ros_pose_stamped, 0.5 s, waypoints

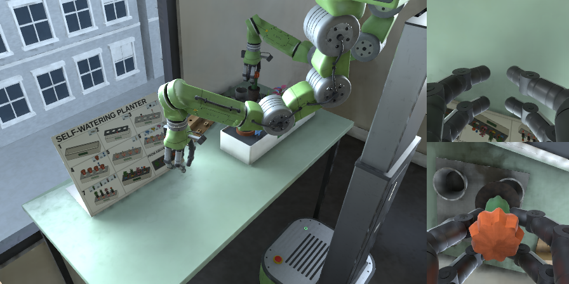R 561 -122 975, 1 1 -100, -32 95 0, 19, tips 18 -18 146, 18 17 146, -18 5 143, -18 -6 143. L 344 520 1000, 0 0 -100, -28 96 0, 16, tips 19 16 147, 18 -16 146, -18 -16 147, -18 16 146. Base. Camera -309 1069 1744, 54 -58 -61, -73 -68 0
right_pose: {position: {x: 0.5606, y: -0.1218, z: 0.9747}, orientation: {x: -0.164, y: 0.986, z: 0.002, w: 0.004}}
right_gripper: {position: 0.0188}
right_thumb: {thumb_x: 0.0185, thumb_y: -0.0178, thumb_z: 0.1460}
right_index: {index_x: 0.0184, index_y: 0.0170, index_z: 0.1462}
right_middle: {middle_x: -0.0184, middle_y: 0.0049, middle_z: 0.1431}
right_ring: {ring_x: -0.0184, ring_y: -0.0058, ring_z: 0.1429}
left_pose: {position: {x: 0.3440, y: 0.5196, z: 0.9998}, orientation: {x: 0.142, y: -0.990, z: 0.000, w: 0.002}}
left_gripper: {position: 0.0155}
left_thumb: {thumb_x: 0.0187, thumb_y: 0.0159, thumb_z: 0.1465}
left_index: {index_x: 0.0184, index_y: -0.0156, index_z: 0.1463}
left_middle: {middle_x: -0.0184, middle_y: -0.0160, middle_z: 0.1466}
left_ring: {ring_x: -0.0184, ring_y: 0.0158, ring_z: 0.1461}
base: {forward: 0.0000, left: 0.0000, turn_left: 0.000}

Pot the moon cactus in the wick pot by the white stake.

right_pose: {position: {x: 0.5297, y: -0.2185, z: 1.0096}, orientation: {x: -0.317, y: 0.948, z: -0.002, w: -0.001}}
right_gripper: {position: 0.0040}
right_thumb: {thumb_x: 0.0184, thumb_y: 0.0000, thumb_z: 0.1383}
right_index: {index_x: 0.0184, index_y: -0.0097, index_z: 0.1342}
right_middle: {middle_x: -0.0184, middle_y: -0.0119, middle_z: 0.1338}
right_ring: {ring_x: -0.0184, ring_y: 0.0110, ring_z: 0.1337}
left_pose: {position: {x: 0.3440, y: 0.5190, z: 1.0004}, orientation: {x: 0.139, y: -0.990, z: -0.001, w: 0.002}}
left_gripper: {position: 0.0158}
left_thumb: {thumb_x: 0.0188, thumb_y: 0.0154, thumb_z: 0.1457}
left_index: {index_x: 0.0184, index_y: -0.0152, index_z: 0.1462}
left_middle: {middle_x: -0.0184, middle_y: -0.0163, middle_z: 0.1465}
left_ring: {ring_x: -0.0184, ring_y: 0.0159, ring_z: 0.1461}
base: {forward: -0.0003, left: 0.0001, turn_left: 0.000}
